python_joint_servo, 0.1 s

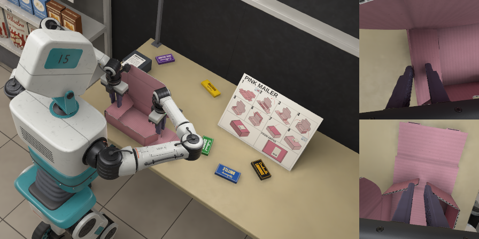R joints 85 34 -94 98 -100 82 -29, 483 -135 75, 8 1 -100, -99 -8 -8, 21. L joints 106 29 -119 104 -86 65 -103, 457 123 80, 9 0 -100, 8 -100 0, 27. Torso joints 366. Base. Camera -507 -813 1635, 55 32 -77, 62 -78 11
right.servo_j([1.477, 0.595, -1.632, 1.718, -1.737, 1.428, -0.514])
right.gripper.move(0.021)
left.servo_j([1.842, 0.499, -2.081, 1.818, -1.510, 1.129, -1.799])
left.gripper.move(0.027)
torso.move(0.366)
base.move(0.000, 0.000, 0.000)

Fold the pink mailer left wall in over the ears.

right.servo_j([1.472, 0.593, -1.637, 1.711, -1.737, 1.426, -0.517])
left.servo_j([1.832, 0.491, -2.083, 1.809, -1.514, 1.123, -1.799])
left.gripper.move(0.026)
